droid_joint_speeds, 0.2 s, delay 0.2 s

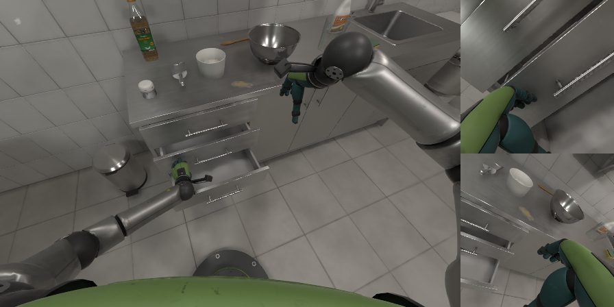R joints 68 44 -57 116 52 -90 52, 544 -157 1080, 0 0 -100, 99 13 0, 96, tips 15 -12 123, 21 106 124, 4 106 125, -13 107 122, -28 104 102. L joints 17 29 -58 80 -29 -59 97, 532 231 653, 29 12 -95, -87 -37 -31, 96, tips 15 12 123, 21 -104 125, 4 -109 124, -13 -107 122, -28 -104 102. Camera 121 3 1440, 56 2 -83, 4 -100 0

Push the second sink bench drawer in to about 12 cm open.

[0.00, 0.00, 0.00, 0.00, 0.00, 0.00, 0.00, 0.00, 0.000, 0.000, 0.000, 0.000, 0.000, 0.000, 0.000, 0.000, 0.000, 0.000, 0.000, 0.000, 0.000, 0.000, 0.000, -0.24, 0.02, -0.02, 0.27, -0.18, -0.20, 0.07, 0.00, 0.000, 0.000, 0.000, 0.000, 0.000, 0.000, 0.002, 0.008, 0.002, 0.000, 0.000, 0.000, 0.000, 0.000, 0.000]
